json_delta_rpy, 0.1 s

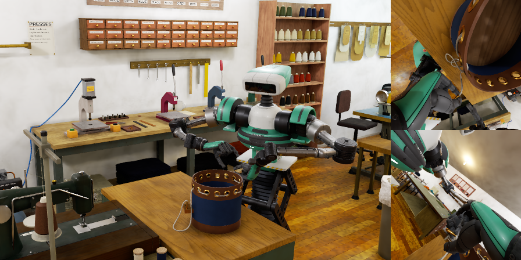R 346 -33 1074, 2 71 -70, -20 69 70, 51, tips 15 2 124, 15 91 126, 7 43 74, -10 40 66, -22 39 59. L 384 21 1042, -21 -97 -15, 2 -16 99, 0, tips 15 -37 124, 16 -56 126, 7 -45 63, -10 -43 56, -22 -42 51. Base. Camera 2010 835 1708, -81 -52 -25, -54 84 2

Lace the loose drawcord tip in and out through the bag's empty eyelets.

{"right": {"position": {"x": 6.3, "y": 0.2, "z": 1.0}, "rotation": {"roll": -1.1, "pitch": 0.7, "yaw": 0.4}, "grip": 0.39, "thumb": {"thumb_x": 0.0, "thumb_y": 4.9, "thumb_z": 0.1}, "index": {"index_x": 0.0, "index_y": -5.4, "index_z": 0.2}}, "left": {"position": {"x": -2.6, "y": 1.1, "z": 0.0}, "rotation": {"roll": 0.8, "pitch": -3.6, "yaw": -4.3}}}
